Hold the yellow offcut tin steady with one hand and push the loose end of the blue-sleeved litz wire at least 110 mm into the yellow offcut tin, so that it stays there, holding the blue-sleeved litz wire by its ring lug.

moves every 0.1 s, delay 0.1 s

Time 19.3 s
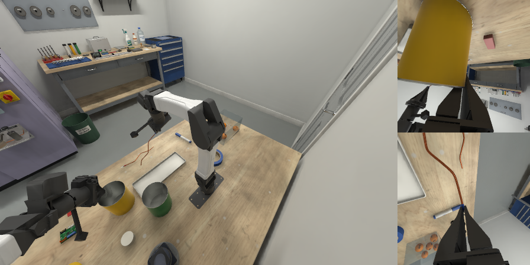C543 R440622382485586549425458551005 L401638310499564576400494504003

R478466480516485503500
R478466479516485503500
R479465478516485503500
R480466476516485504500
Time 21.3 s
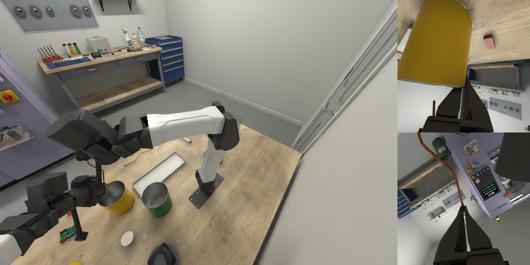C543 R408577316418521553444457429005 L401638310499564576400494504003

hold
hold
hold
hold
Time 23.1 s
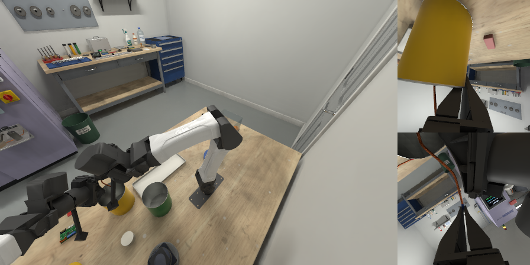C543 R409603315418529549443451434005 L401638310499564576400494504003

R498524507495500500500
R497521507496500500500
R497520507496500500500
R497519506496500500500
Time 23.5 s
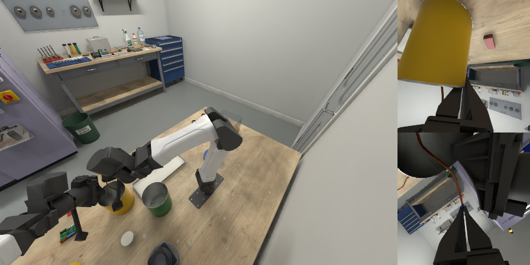C543 R408612317418532547443448436005 L401638310499564576400494504003

R498518505
R498514504498500500500
R499511503498500499500
R500508501
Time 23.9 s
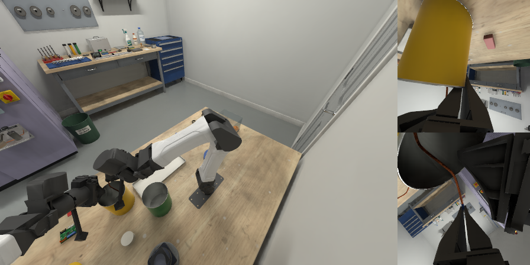C543 R407617319418533546443445438005 L401638310499564576400494504003

hold
hold
hold
R500504500500500499511
hold
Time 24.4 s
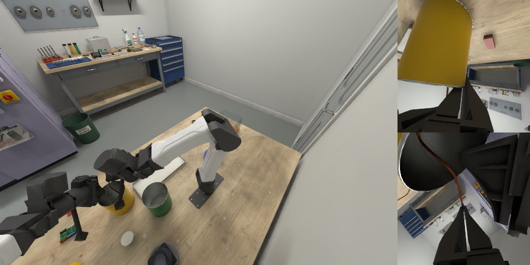C543 R407618319418533546443445439005 L401638310499564576400494504003

hold
hold
R500504500500500499514
hold
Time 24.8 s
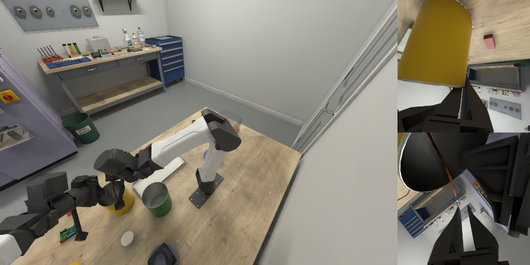C543 R407618319418533546443445439027 L401638310499564576400494504003

hold
hold
R502501500
R504499498
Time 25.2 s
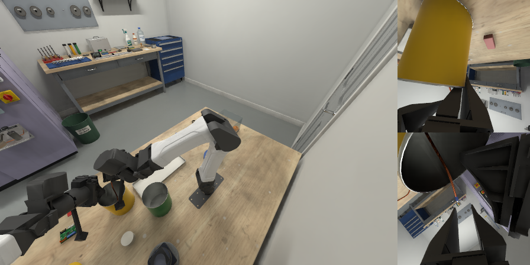C543 R407618319418534546443445439030 L401638310499564576400494504003

R507493498500500499503
R511484496
R513474496500501501503 L500499502500500500516
R515468500499503502500 L500498502
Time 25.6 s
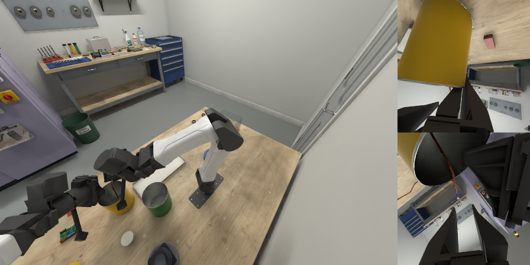C543 R410615318418535546442447438034 L401638310499564576400494504008

R515467509499505501500 L501497501500500500511
R513468520500508501500 L501497500
R510471530500510501500 L501496498
R507474540500513501500 L500493495
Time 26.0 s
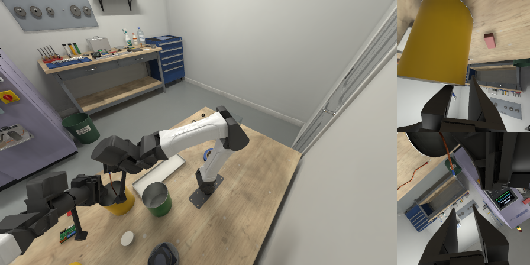C543 R415604323422534552438446443034 L401637310499565576400494504030

R505476544500514500500 L500486489
R504478540500513501500 L501478483
R503484532500510501500 L501471475
R502490522500507500500 L502466468
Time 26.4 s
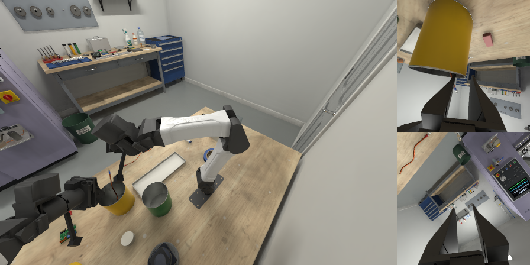C543 R417595338432534565430445454034 L401632305499565576400494504030

R501495512500504499500 L501465466
R500497506 L500467468
L500473474
L500480481
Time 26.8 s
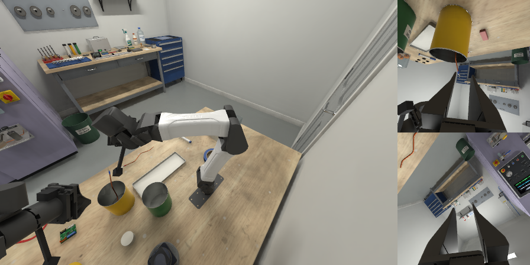C543 R418593343435534568427446458034 L401619293499564577400494504030

L500487488
hold
hold
hold
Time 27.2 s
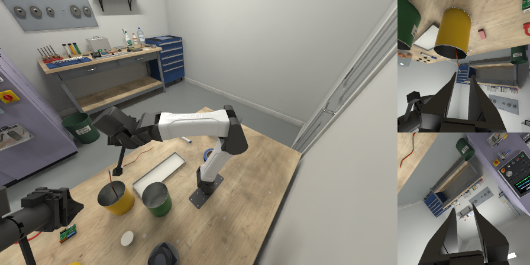C543 R418593343435534568427446458034 L401616289499565576400494504030

L500497499501500500500
hold
L500498500
hold
hold
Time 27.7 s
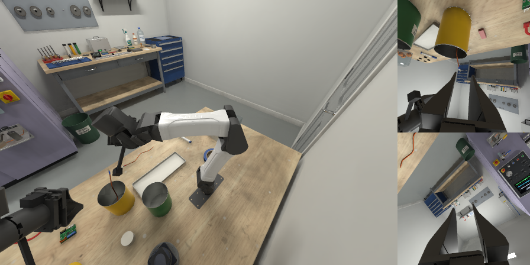C543 R418593343435534568427446458034 L402615289499564577400494504030

hold
L500499500
hold
hold
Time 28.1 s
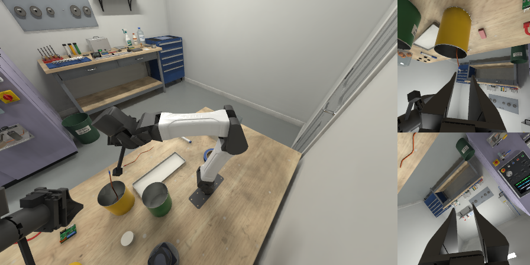C543 R418593343435534568427446458034 L401615289499564577400494504030

hold
hold
hold
hold
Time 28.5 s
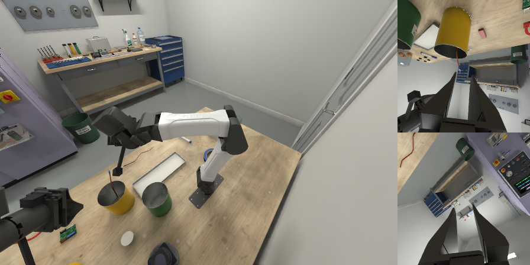C543 R418593343435534568427446458034 L401615289499564577400494504030

done
